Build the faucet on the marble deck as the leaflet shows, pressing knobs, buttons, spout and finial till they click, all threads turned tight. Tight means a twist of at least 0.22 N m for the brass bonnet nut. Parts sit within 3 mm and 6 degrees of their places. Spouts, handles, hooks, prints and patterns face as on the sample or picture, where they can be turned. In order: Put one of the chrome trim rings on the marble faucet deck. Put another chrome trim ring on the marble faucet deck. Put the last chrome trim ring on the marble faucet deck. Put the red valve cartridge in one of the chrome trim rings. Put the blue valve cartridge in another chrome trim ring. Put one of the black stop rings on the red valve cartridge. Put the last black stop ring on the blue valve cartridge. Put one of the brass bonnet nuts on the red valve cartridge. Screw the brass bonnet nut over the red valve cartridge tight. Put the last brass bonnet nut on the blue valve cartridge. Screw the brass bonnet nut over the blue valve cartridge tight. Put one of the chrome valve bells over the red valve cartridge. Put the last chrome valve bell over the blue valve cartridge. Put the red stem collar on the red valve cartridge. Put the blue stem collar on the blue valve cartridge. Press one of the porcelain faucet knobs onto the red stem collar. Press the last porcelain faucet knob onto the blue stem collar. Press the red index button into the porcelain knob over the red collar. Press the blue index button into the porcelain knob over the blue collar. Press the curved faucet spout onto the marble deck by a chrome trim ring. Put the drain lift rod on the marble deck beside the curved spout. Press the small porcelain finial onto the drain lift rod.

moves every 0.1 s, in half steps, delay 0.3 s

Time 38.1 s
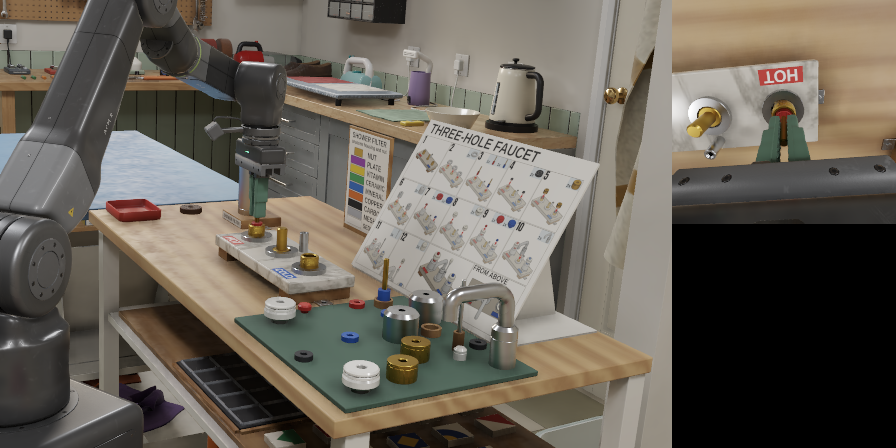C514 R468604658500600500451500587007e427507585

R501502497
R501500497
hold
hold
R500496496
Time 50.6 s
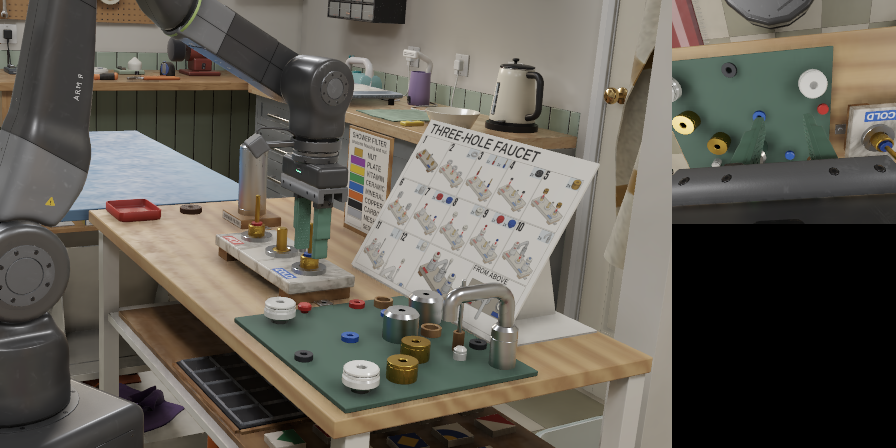C514 R494594564500600500450500587042e426482531

R500562438
R500550461
R499532481
R497514493
hold
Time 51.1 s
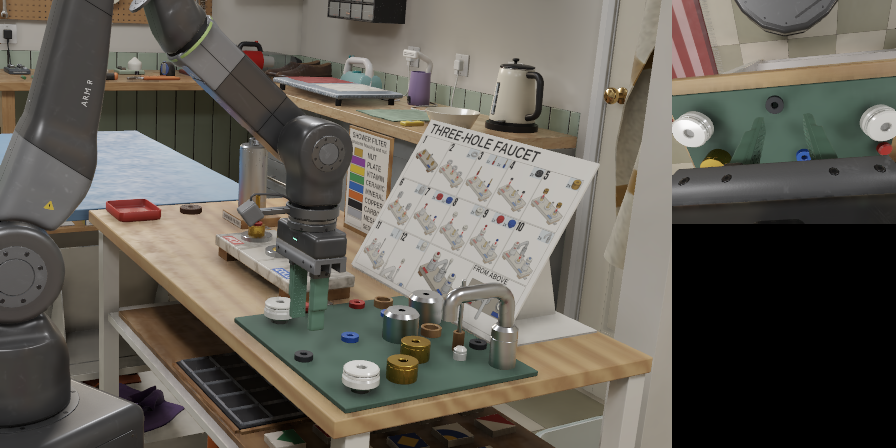C514 R494612543500600500450500587042e435484530

hold
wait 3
R499498503
hold
hold
hold
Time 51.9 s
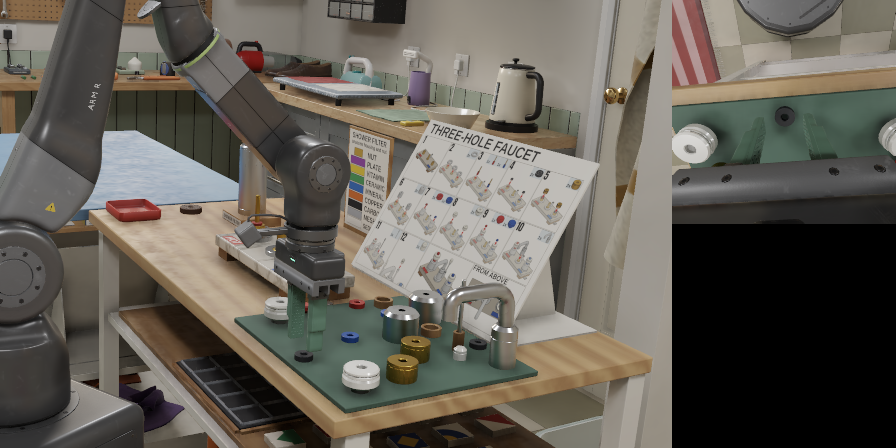C514 R494616540500600500450500587042e438485531

R500512500
R500522500
R498524501
R498520501
R498512501
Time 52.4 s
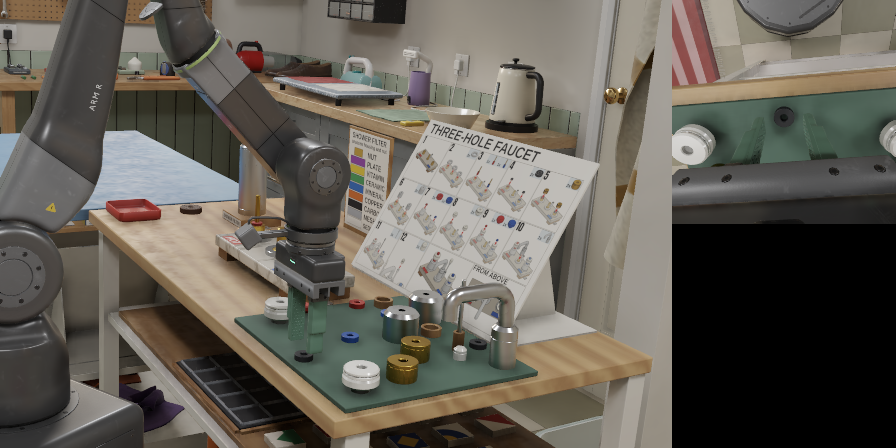C514 R494618541500600500450500587042e439485532

hold
hold
R498498501500500500460
R500498500500500500460
R499498498500500500460
R497500499500500500471
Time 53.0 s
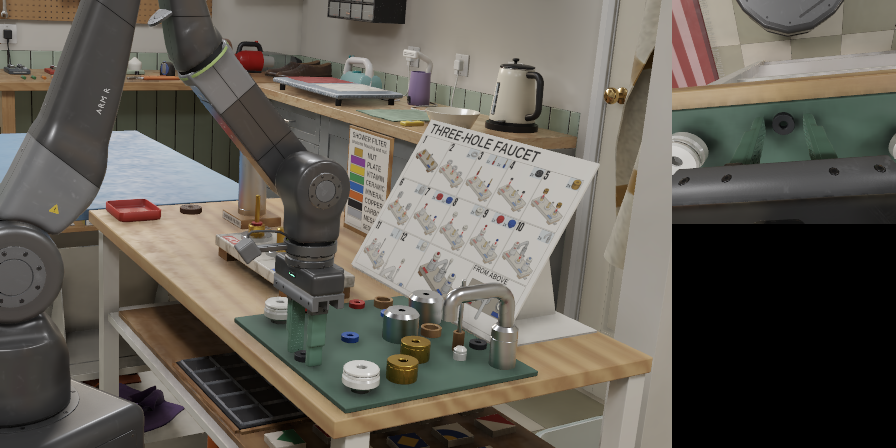C514 R494622541500600500450500587042e443487534

hold
hold
R499496503
R496480512
R493464526
R486456554
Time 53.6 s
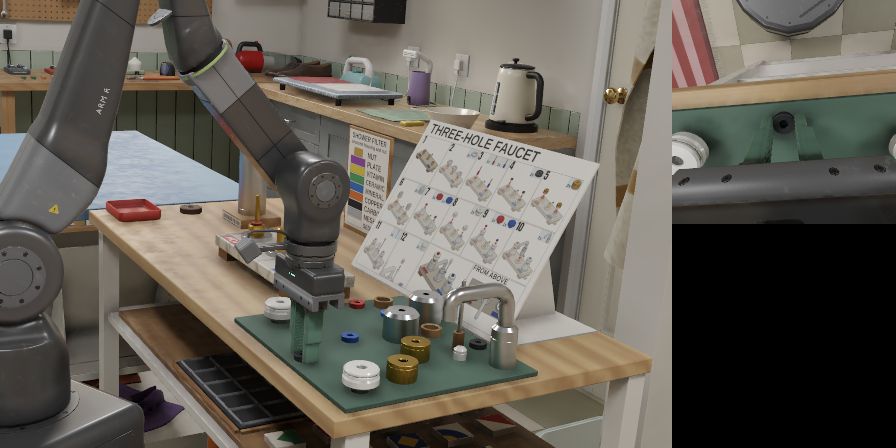C514 R494622541500600500450500587024e442487534

R479456581
R476460595
R477464598
R476466601
R476468601
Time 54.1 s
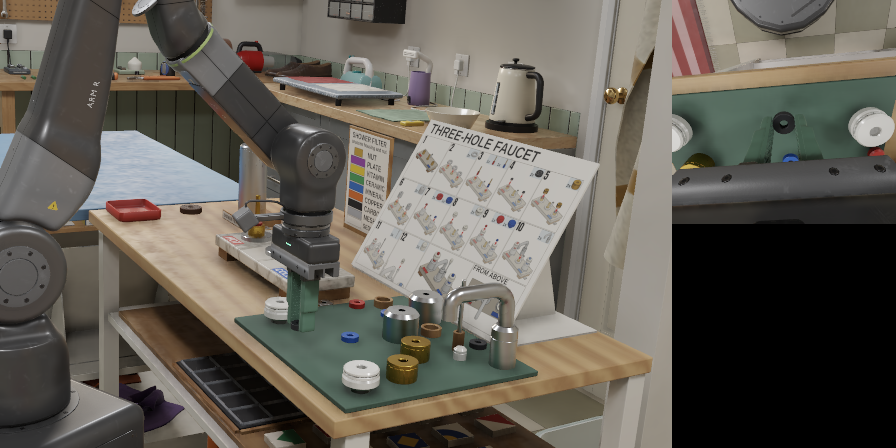C514 R492613552500600499450501587024e434484534

R475470599
R475472599
R476472601
R476474601
R476476601
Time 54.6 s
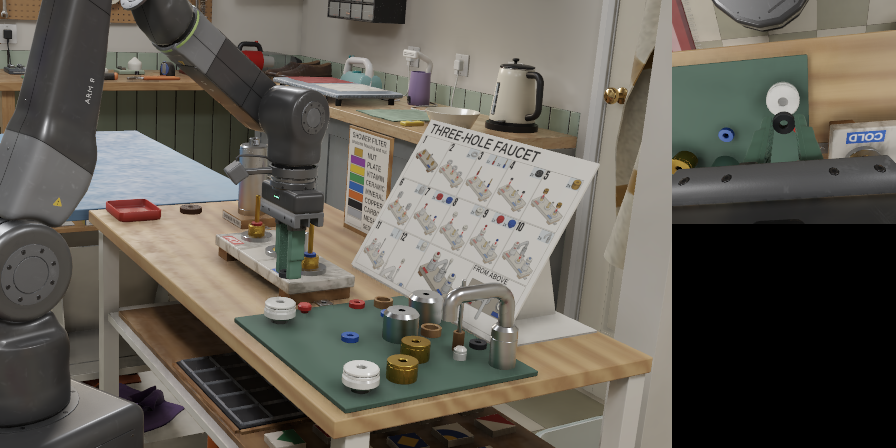C514 R485604579500600499450501587024e428484541

R476476601
R476476601
R474478602
R474480602
R476482601
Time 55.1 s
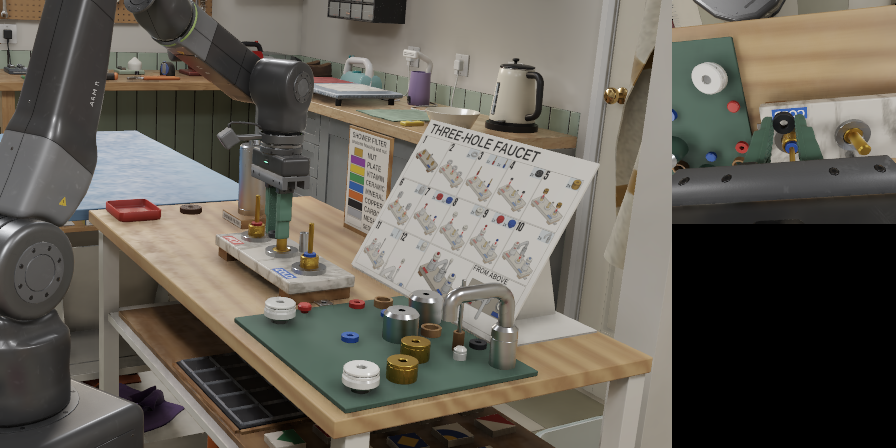C514 R479597607500600499451501587024e427487552

R476482601
R475484599
R475490599
R478496594
R483506573
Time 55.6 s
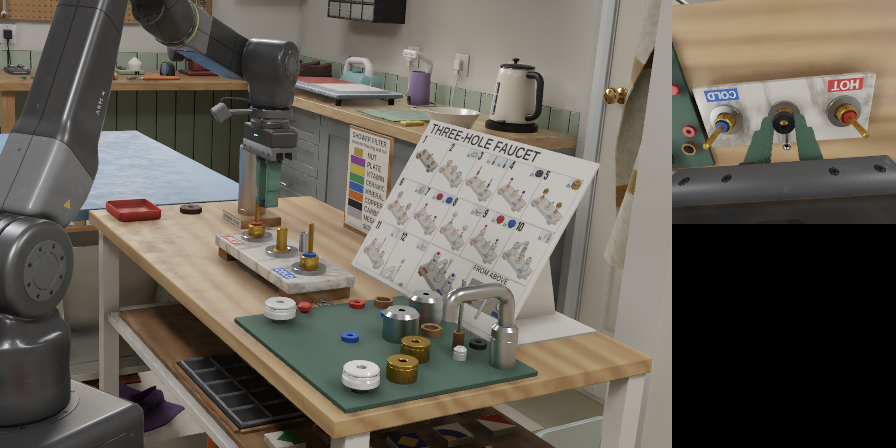C514 R473592636500600499450501587024e426494567

R487512545
R494508519
hold
R501498497
hold
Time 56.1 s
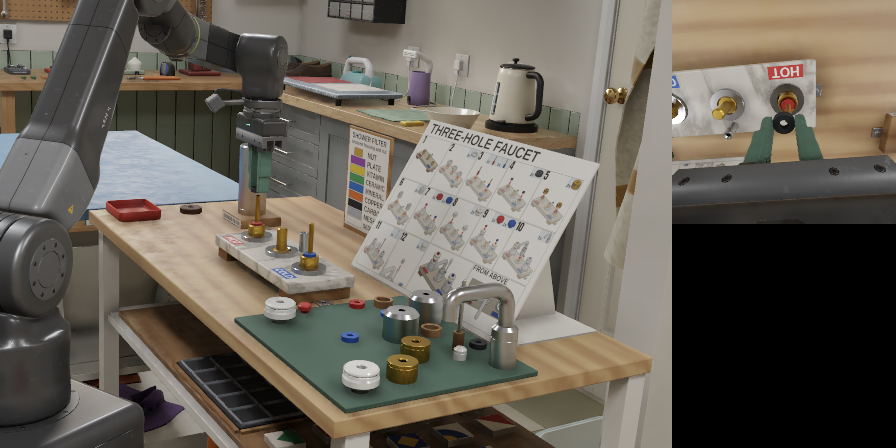C514 R468592658500600499450501587024e426503581

hold
hold
R500498496
hold
R500498496
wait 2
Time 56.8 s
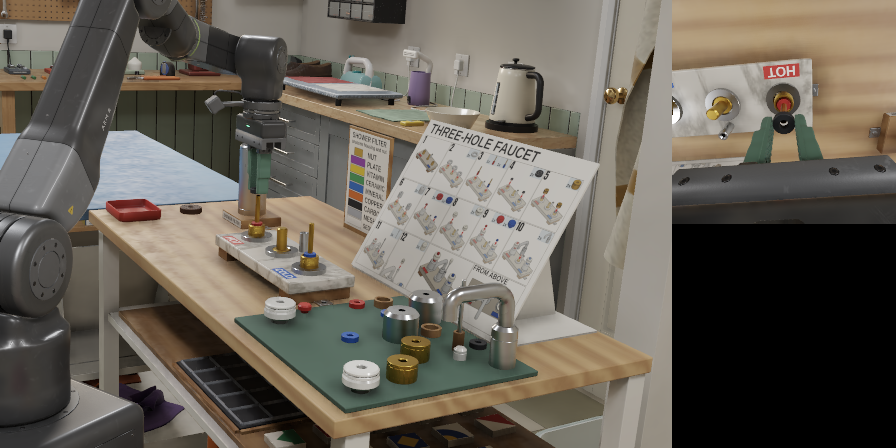C514 R468592658500600499450500587024e426504581

hold
R502498499
R503498501
hold
R499500498
R499510498
R499522498
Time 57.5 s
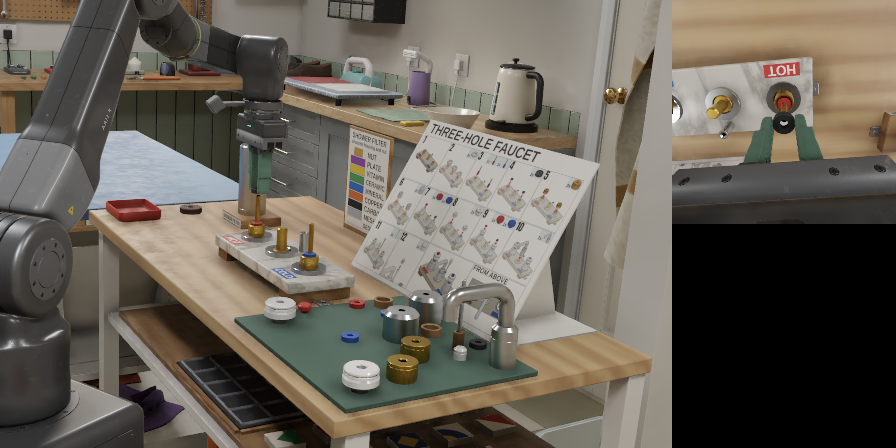C514 R468592658500600499450500587024e426504581

R499534498
R499540498
R499540498
R501536497
R501526497
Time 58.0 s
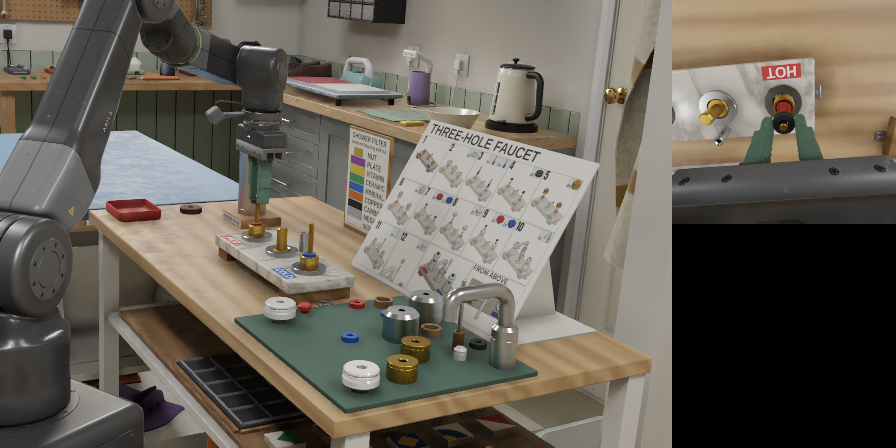C514 R468598658500600499450500587024e427505583

R499520498
R499510498
hold
hold
R499502498500500500514
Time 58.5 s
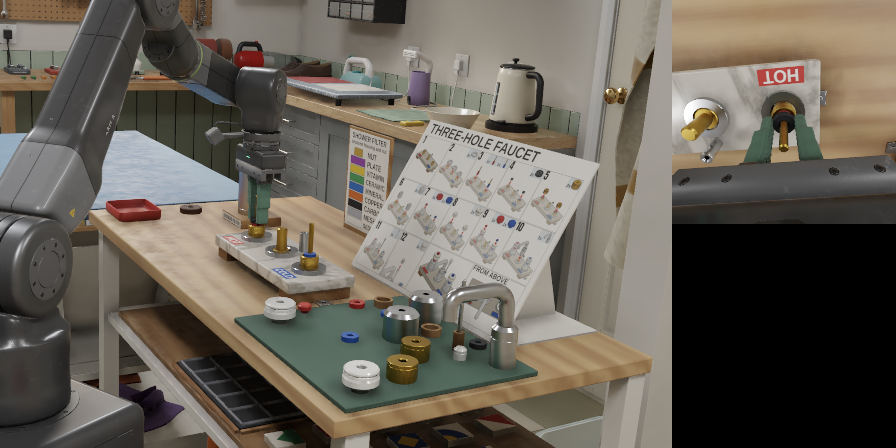C514 R468606658500600500450500587024e427508585

hold
hold
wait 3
R499484496
R500462496
R502434495
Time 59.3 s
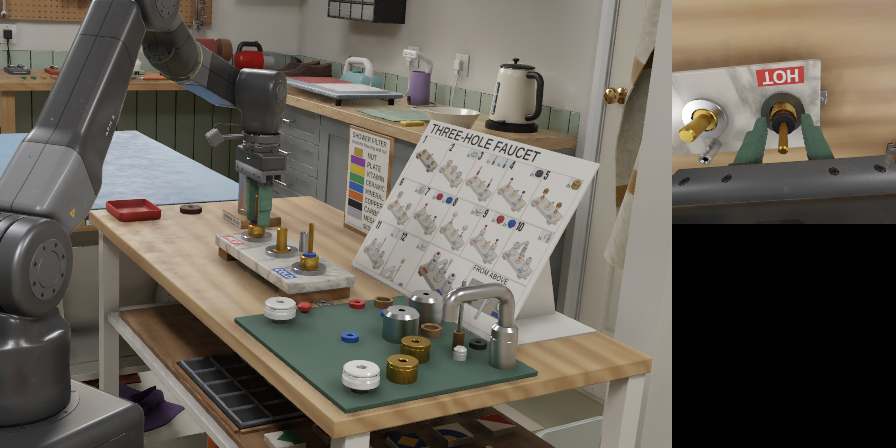C514 R468607658500600499450500587038e428508586

R507412491
R522412474
R547436448500498500500
R565464429499494503500
R573484421497492503500
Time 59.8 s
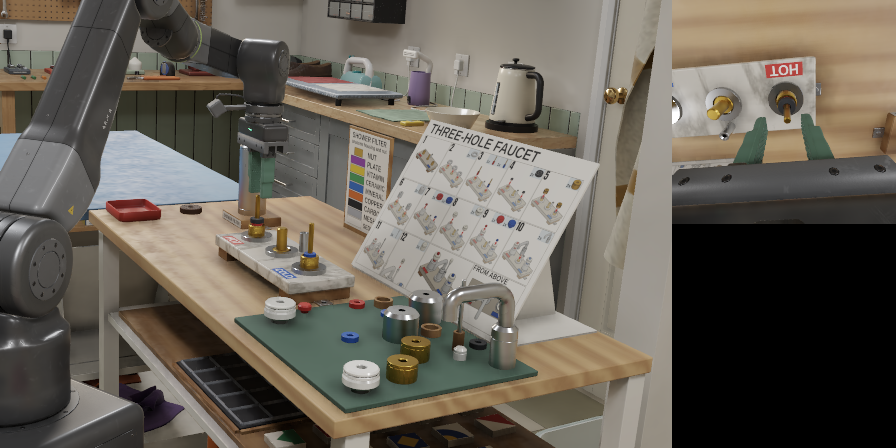C514 R469591657500600500450500587038e426504581

R572498419497492503500
R572504419497490503500
R571510417497490503503
R572512419497490503500
R572516419495488504500
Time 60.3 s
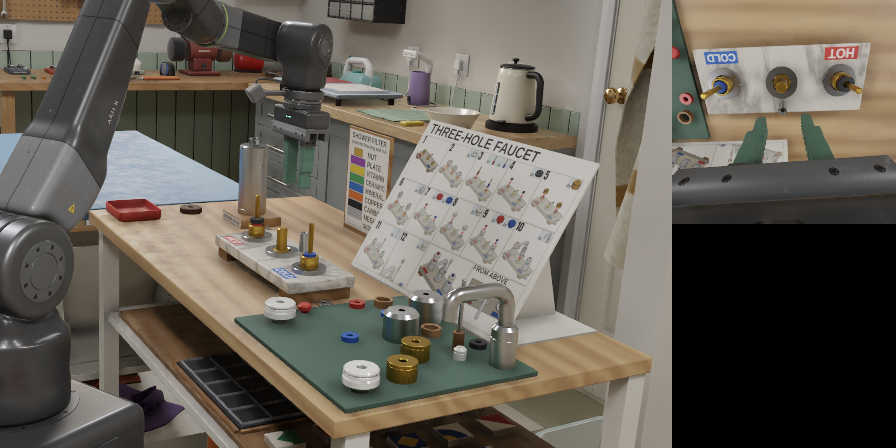C514 R487585637497600498445500584038e433498571

R572518419495488504500
R570522420497490503500
R570522418497490503500
R568524421495490504500
R568526421495490504500
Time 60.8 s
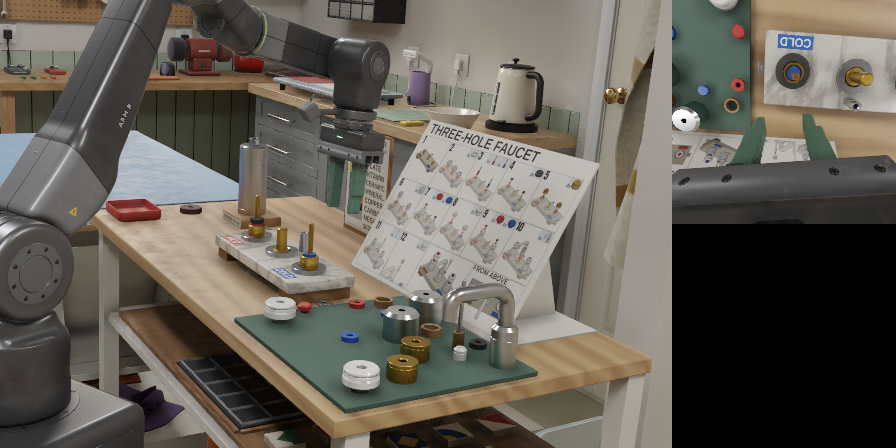C514 R507589616494600495437500577041e443498564

R568528421497490503500
R568528421496490501500
R569530423496490501500
R567532423496492501500
R567534423496492501500
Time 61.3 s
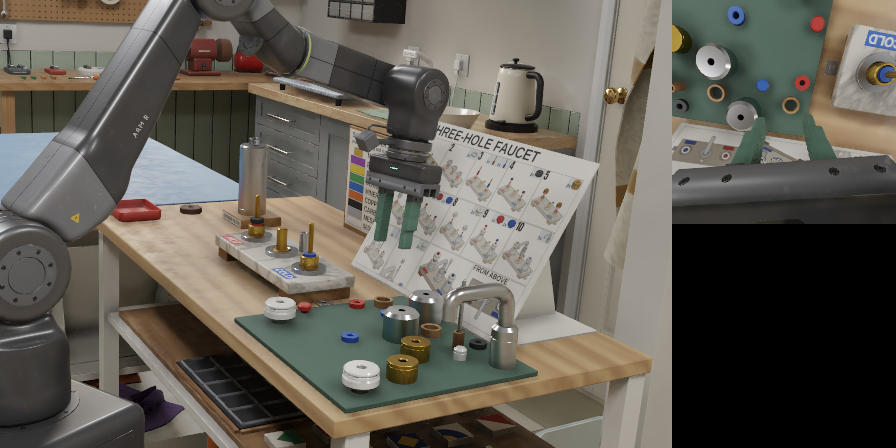C514 R526597594490599491430499571041e456502559

R565536424496492501500
R564540425
R560542426498498501500
R550540439
R531536458
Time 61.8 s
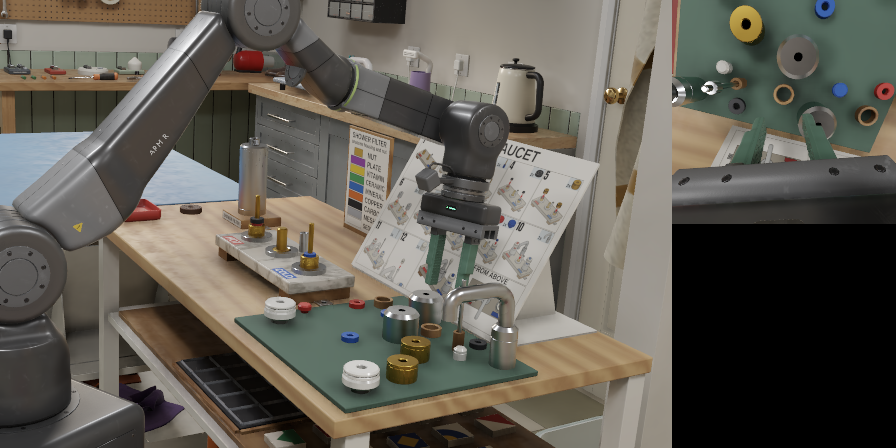C514 R545607573489599487424500565041e470510554

R515524477
hold
R499500498
hold
hold
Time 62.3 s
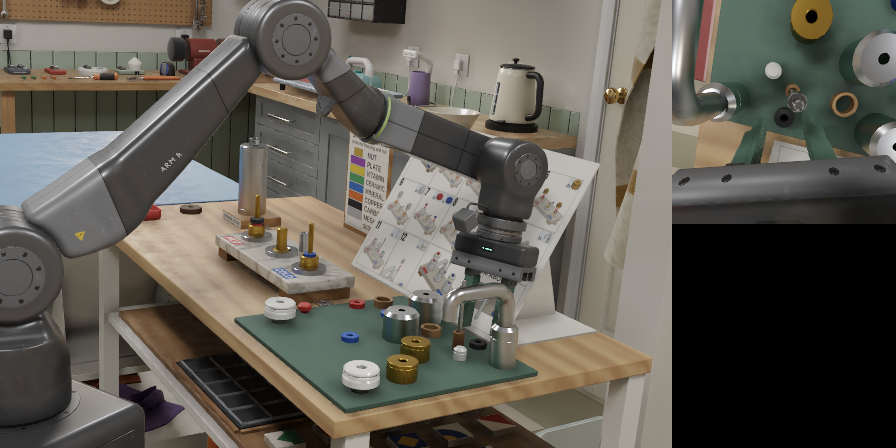C514 R555616561488598487424500565041e481518550

hold
hold
R494496502
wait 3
R497510497
R496522495
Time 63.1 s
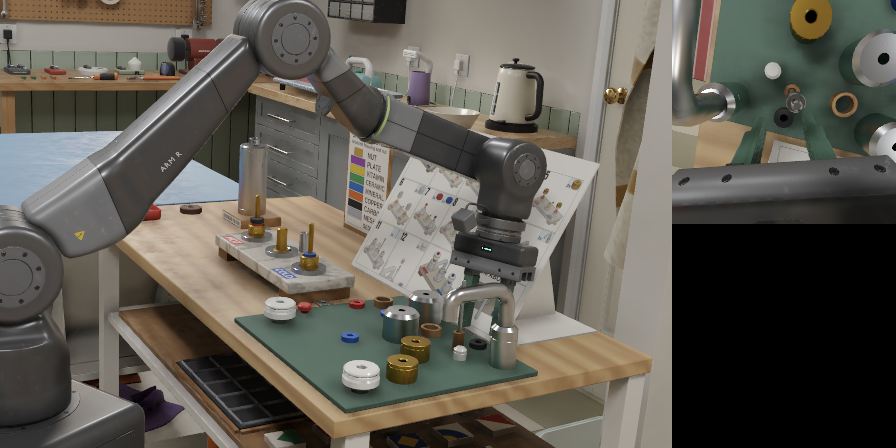C514 R555616561489598486424500565041e481518550

R496524495
R497518497
hold
R497502499
R497498499500500500460
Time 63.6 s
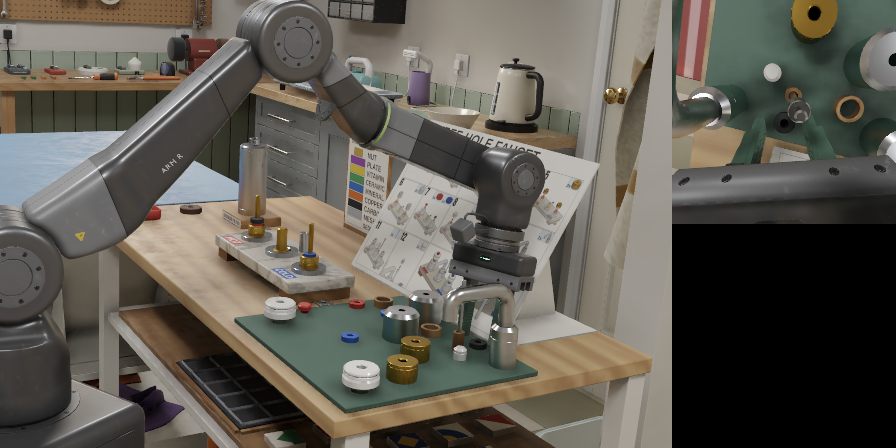C514 R555620560488598486424500565041e482519550

hold
hold
hold
hold
hold
R496494501
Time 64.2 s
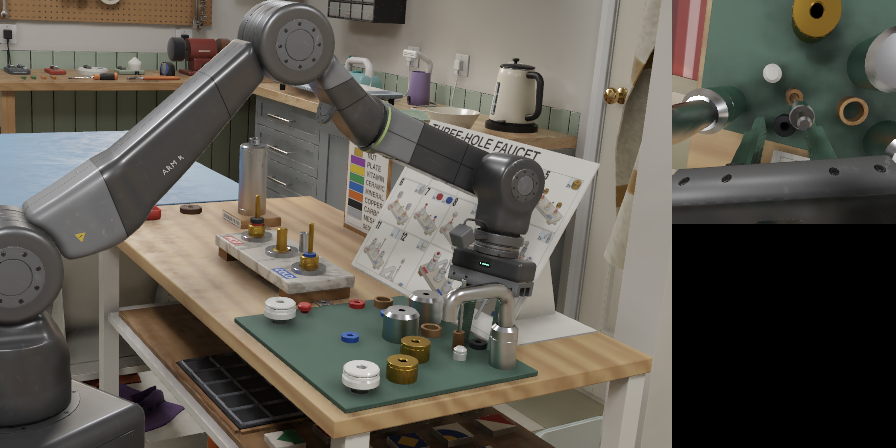C514 R555621560488598486424500565039e482519550

R494476507
R487456516
R468442534502502499500
R446438550500506500500
R432442558500510500500
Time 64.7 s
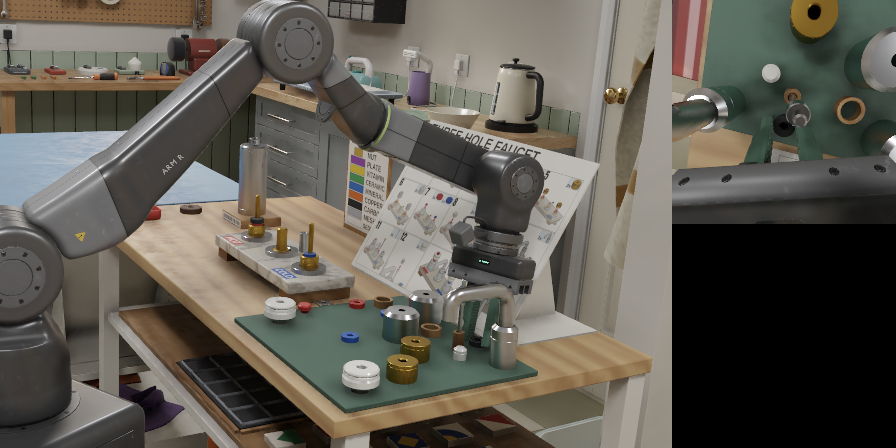C514 R554619561488598486424500565023e481518550

R425448562500514500500
R423454561500516500500
R421458564500516500500
R421462564501516502500
R420464564501516502500
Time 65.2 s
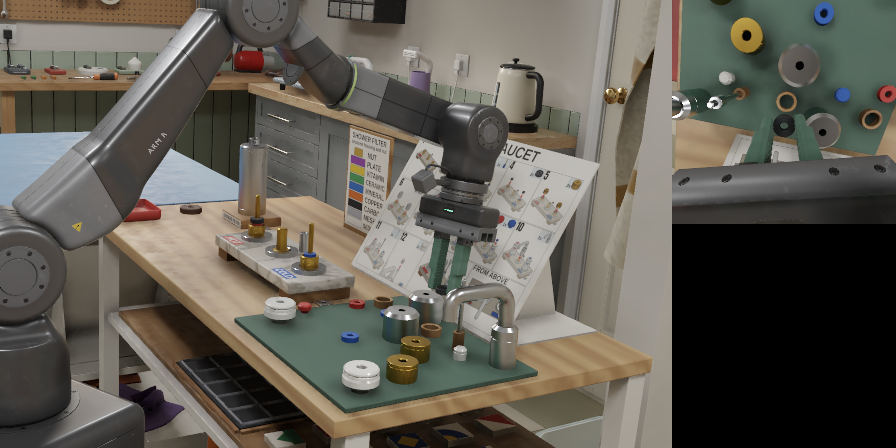C514 R540605574488598487429500570023e468508553

R417468563500516500500
R417470563500516500500
R415472564500516500500
R418476565500514500500
R418482565503510501500
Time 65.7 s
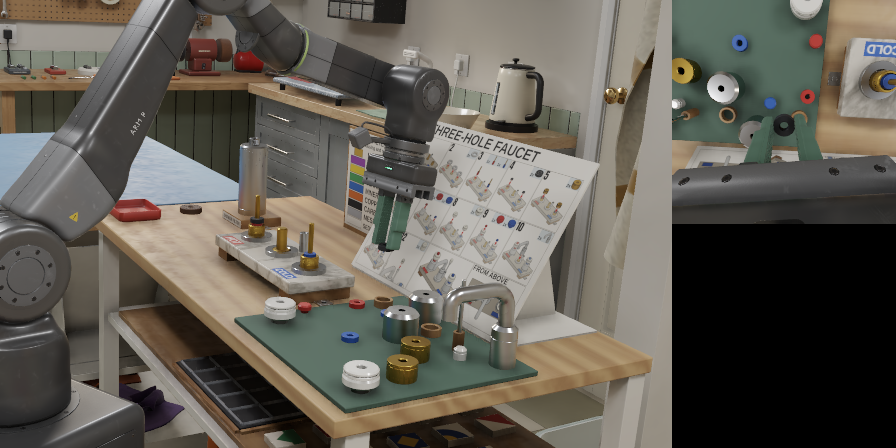C514 R519595592486598489440501580023e453499557

R420492560503508501500
R440504544
R461514527
R483512513
hold
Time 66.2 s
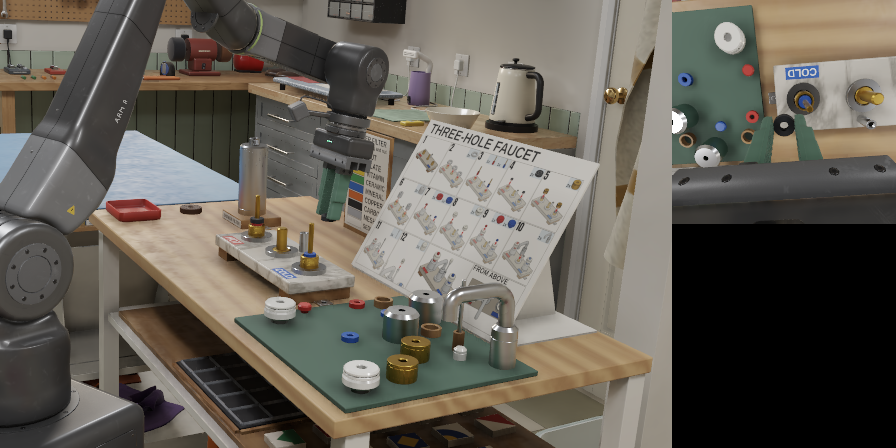C514 R497590610485599491450500587023e441495560

R499498498
hold
hold
hold
hold
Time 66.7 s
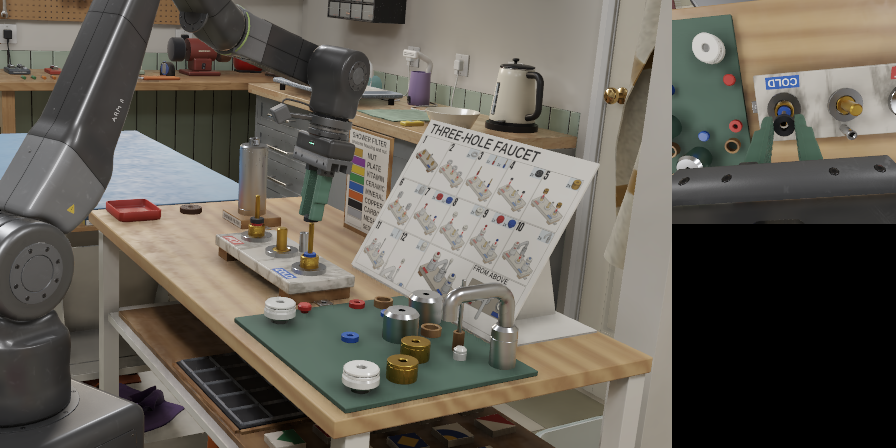C514 R492592614485598491450500587023e439495562

R501500497
hold
R499498498
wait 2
R497502499
R500506500
R500514500
R499522498
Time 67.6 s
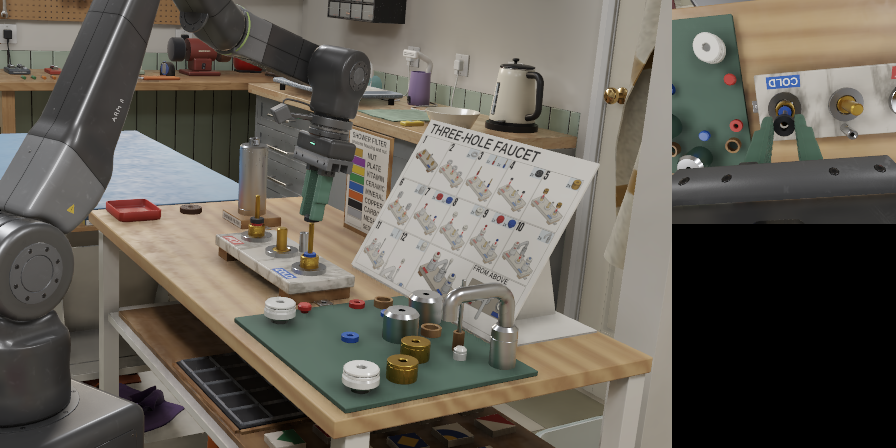C514 R492592613485599491450500587023e439495562

R497532499
R497538499
R499538498
R499534498
R499526498
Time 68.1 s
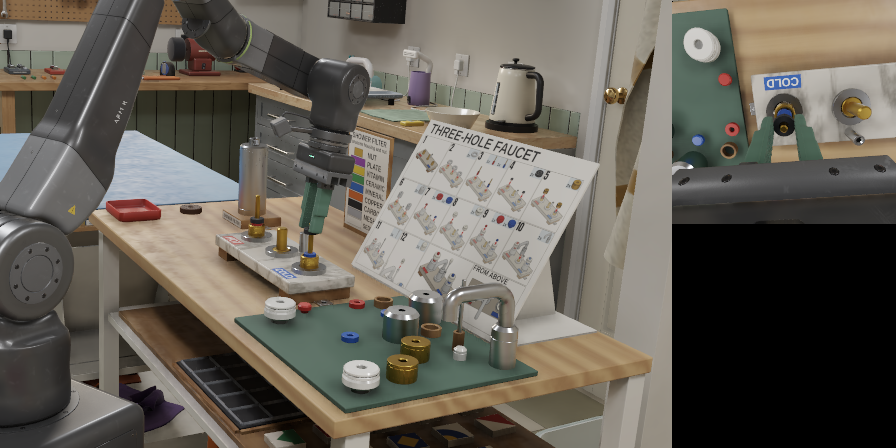C514 R492598614485598491450500587023e440496563

R497520499
hold
hold
R497508499
R497512499
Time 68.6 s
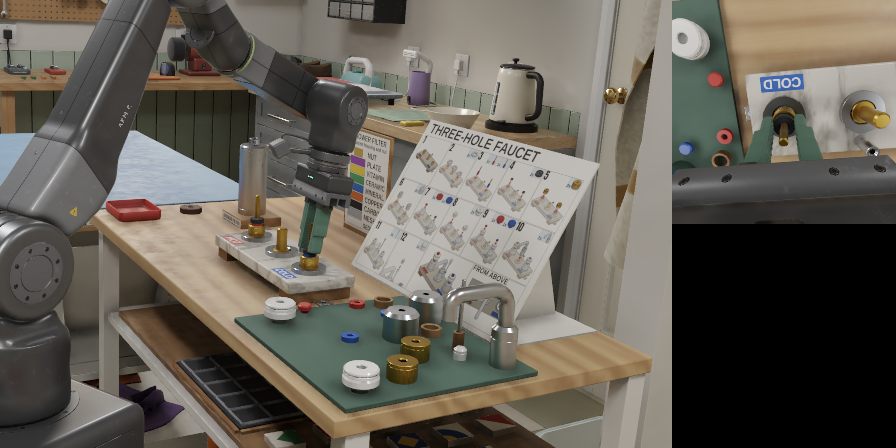C514 R492605613485599492450500587023e442499566

hold
hold
R497508499
R497504499
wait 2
R497510499
R497514499
R497516499
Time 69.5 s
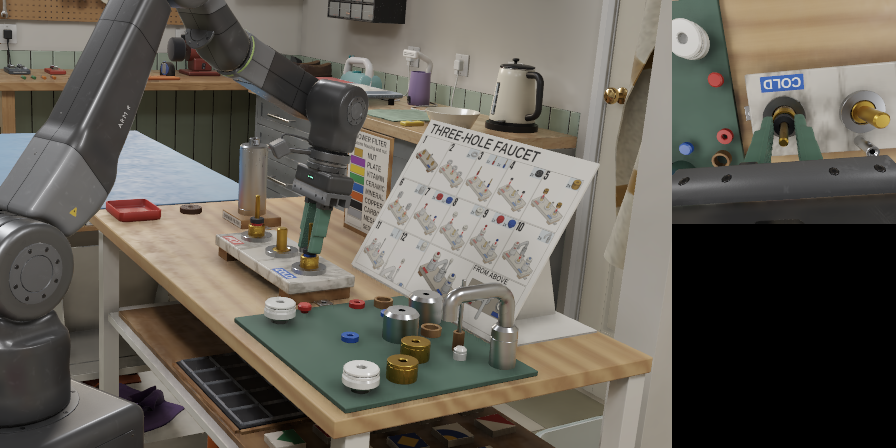C514 R493605613485599491450500587023e442499566

hold
R497510499
R497506499
R497504499
hold
hold
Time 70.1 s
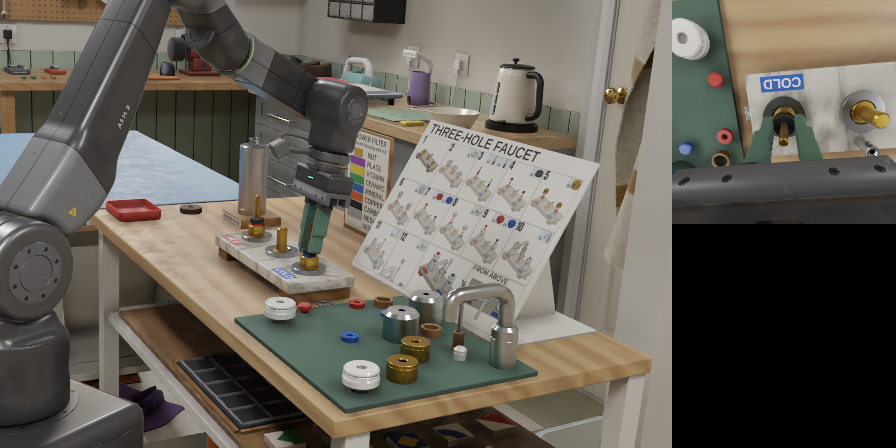C514 R493605613485599492450500587023e442499566

R497512499
R497518499
R497520499
R497518499
R497512499
R497506499
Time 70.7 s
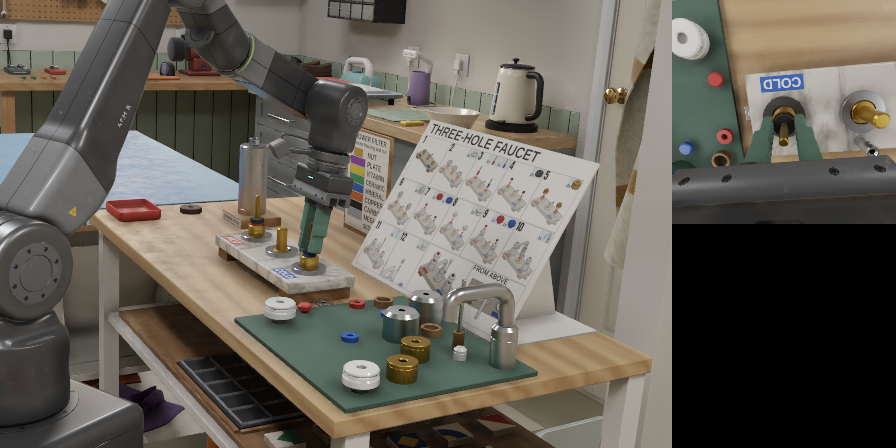C514 R493605613485599492450500587023e443499566

R497504499
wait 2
R497504499498500501515
hold
R497504499500500500500
hold
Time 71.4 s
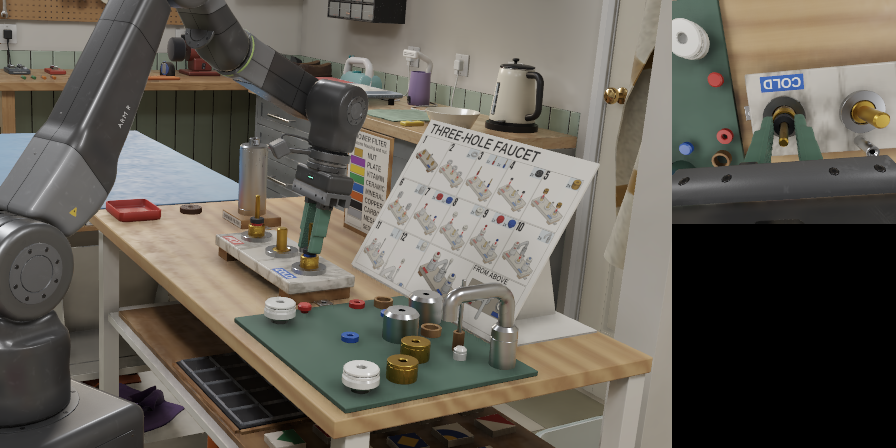C514 R493605613485599492450500587023e442499566

hold
hold
hold
hold
R502486499
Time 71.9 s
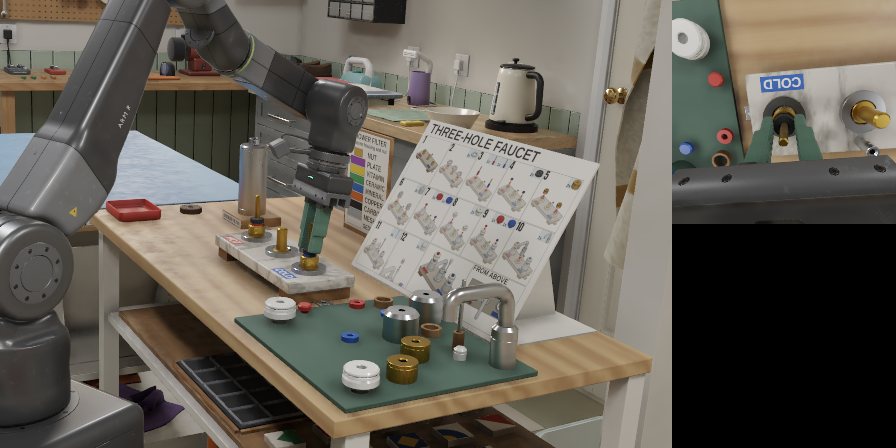C514 R492606614485599491450500587032e442499566

R504466500
R509440501
R513416501
R525418482500504500500
R539444449501512497500
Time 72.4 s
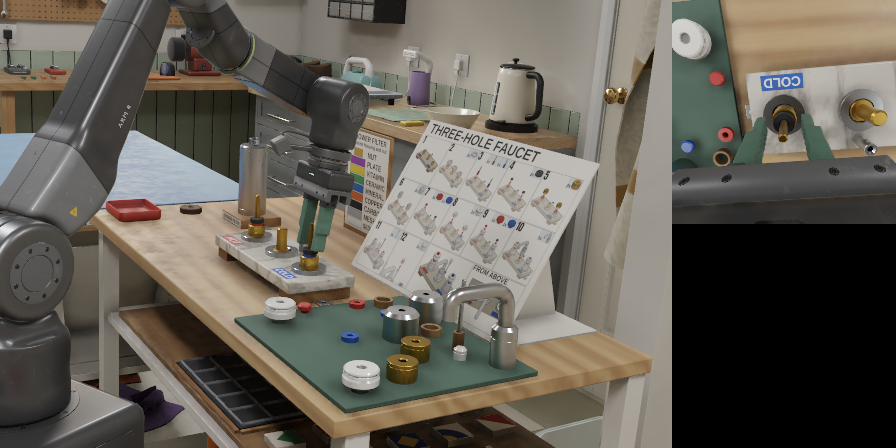C514 R493603614485598491450500587038e442498565

R548474422502520495507
R550496413502528495500
R550510411503532492514
R547518410503534490500
R545522410501534491518
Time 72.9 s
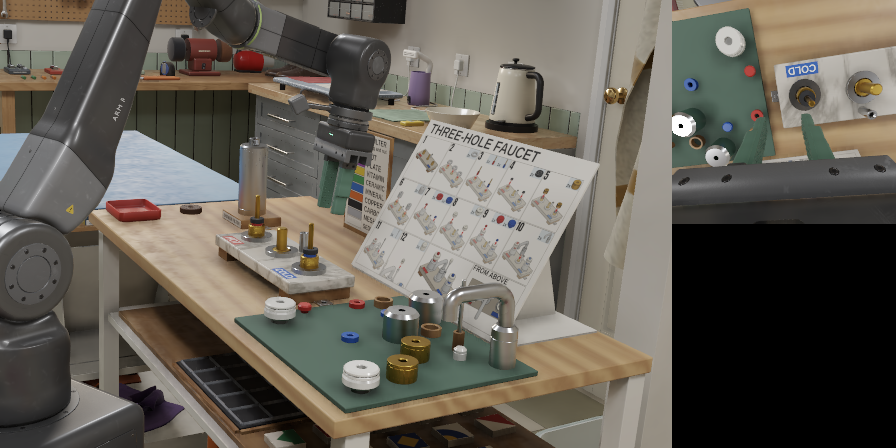C514 R501587605486599493458500591038e441493556

R546528412501534491500
R546532412501534491500
R543532411499532492500
R542536414499528492500
R540540414499526492500
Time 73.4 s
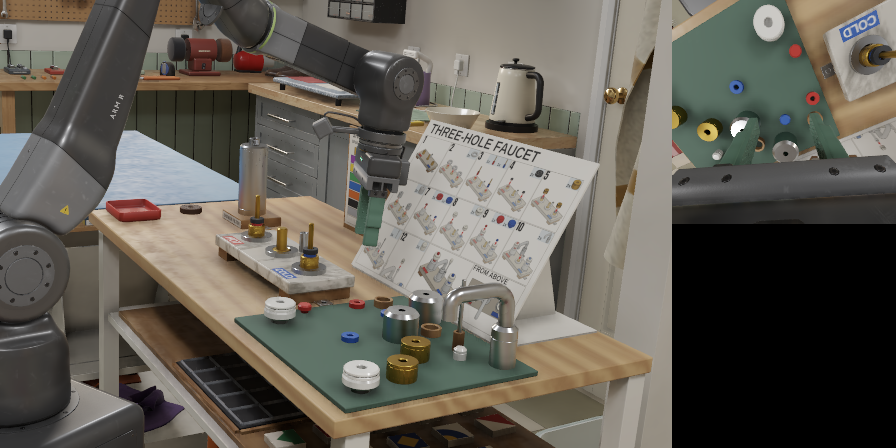C514 R515592580492600499488500599056e445491545

R539544417500522494500
R536548420499514496500
R527548436499508496500
R517542459
R507526480
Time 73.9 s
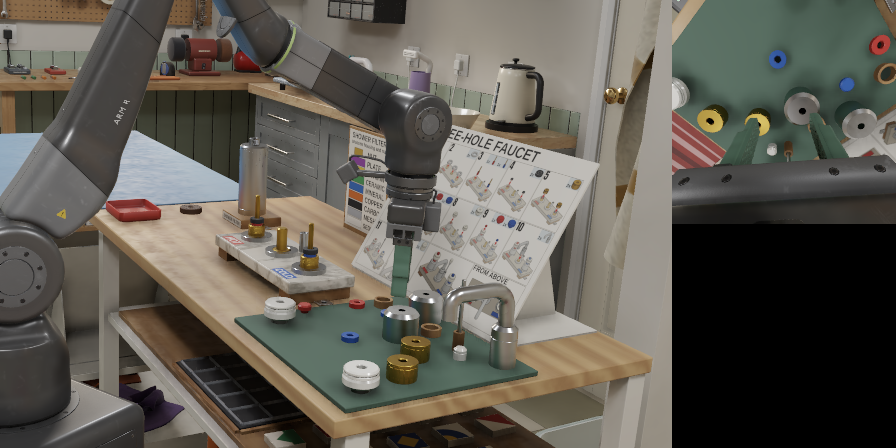C514 R527603557499600501515500599056e453492538

hold
R497500499
hold
hold
hold
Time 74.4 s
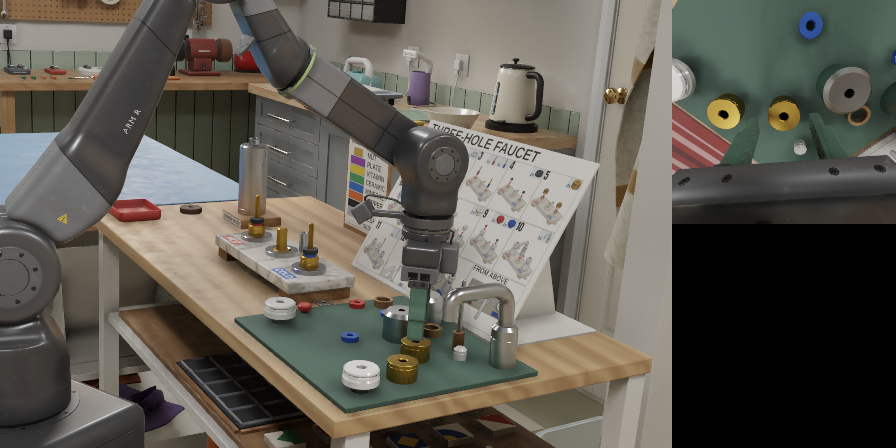C514 R532612547500600500518500598056e460496536

hold
R496498501
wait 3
R497510499
R497524499
R497530499
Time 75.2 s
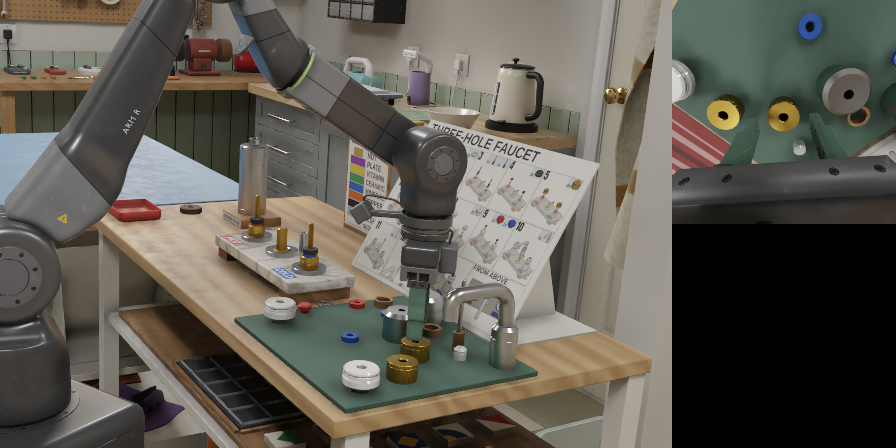C514 R531612547500600500518500598056e460496537

R498528501
R498524501
R496518500500500500460
R496508500500500500460
R497502499500500500460
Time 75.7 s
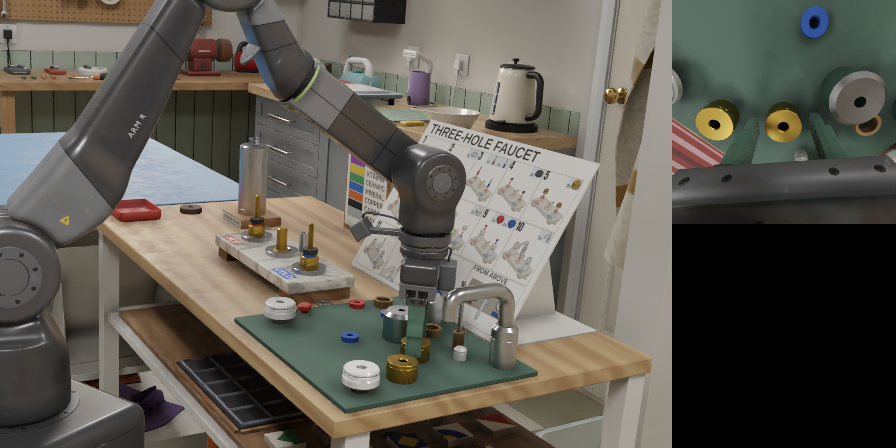C514 R531619547500600500518500598056e463498538

hold
R497498499500500500461
hold
R498494501
R498474501
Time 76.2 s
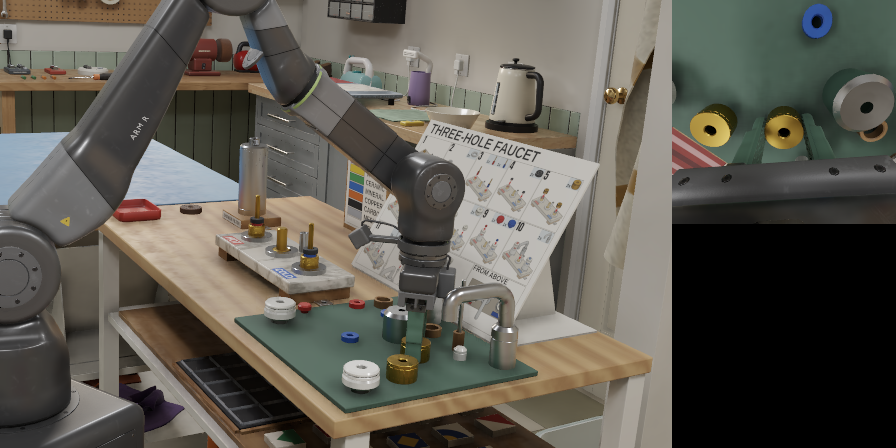C514 R531621547500600500518500598039e464499538

R495448504
R481430524500494500500
R470424550500484500500
R460434569500458500500
R455448575500434500500
R457462572500422500500
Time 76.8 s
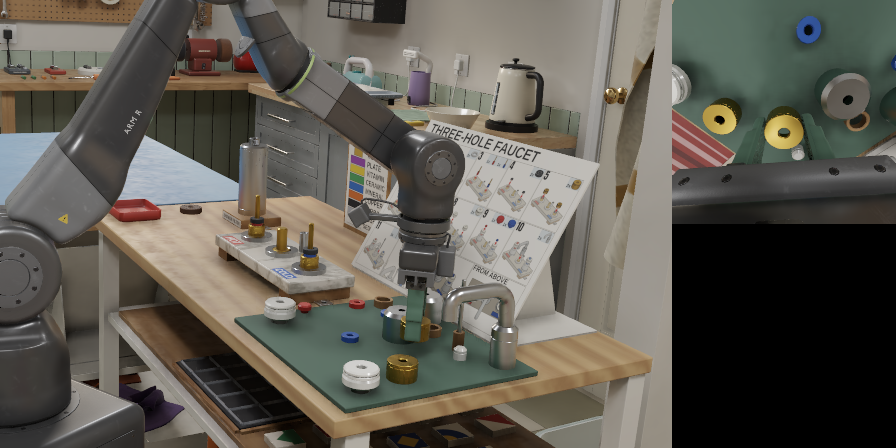C514 R530612549500600500517500599039e458495537

R459470567500418500500
R462474563500416500500
R463476561501416502500
R464480558501418502500
R464482556502418499500
